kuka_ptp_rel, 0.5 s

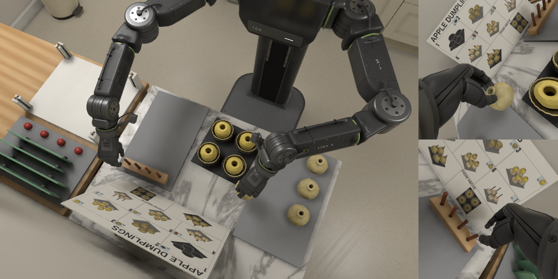R joints 91 36 -99 49 102 -48 -11, 716 -288 111, 0 0 -100, 94 35 0, 9, tips 13 24 104, 13 55 106, 6 36 62, -9 34 55, -18 33 50. L joints 87 37 -88 88 66 -59 38, 628 120 123, 0 0 -100, -94 33 0, 16, tips 13 -26 104, 20 -54 105, 5 -54 105, -9 -36 48, -18 -35 44. Torso joints 656. Base. Camera 839 145 1017, -31 -20 -93, -44 90 -5

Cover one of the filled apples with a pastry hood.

R: PTP_REL {A1 0.18, A2 0.05, A3 -0.02, A4 0.11, A5 -0.02, A6 -0.14, A7 0.10}
R: GRIP(8.8)
L: PTP_REL {A1 1.07, A2 -11.29, A3 -1.41, A4 5.39, A5 -6.71, A6 -7.36, A7 16.76}
L: GRIP(1.2)
SET_torso({t1 -1.6})
